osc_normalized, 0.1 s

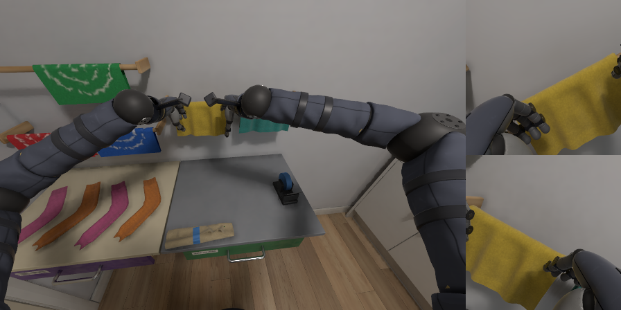R 655 27 1144, 37 28 -89, 90 13 42, 96, tips 16 -12 123, 21 104 125, 4 106 125, -13 106 121, -27 101 104. L 642 177 1144, 44 -16 -89, -90 -13 -42, 40, tips 15 -20 124, 21 -74 125, 4 -74 125, -12 -75 122, -28 -77 109. Base. Head 0 39. Camera 141 0 1402, 77 0 -63, 0 -100 0

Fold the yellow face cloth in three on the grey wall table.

[0.007, 0.000, -0.003, 0.000, 0.000, 0.000, -1.00, 0.000, 0.000, 0.000, 0.000, 0.000, 0.000, 0.000, 0.000, 0.000, 0.000, 0.000, 0.000, 0.000, 0.000, 0.000, 0.007, 0.000, -0.003, 0.000, 0.000, 0.000, 0.17, 0.000, 0.000, 0.000, 0.000, 0.000, 0.000, 0.000, 0.000, 0.000, 0.000, 0.000, 0.000, 0.000, 0.000, 0.000, 0.058, 0.000, -0.019, 0.000, 0.000]
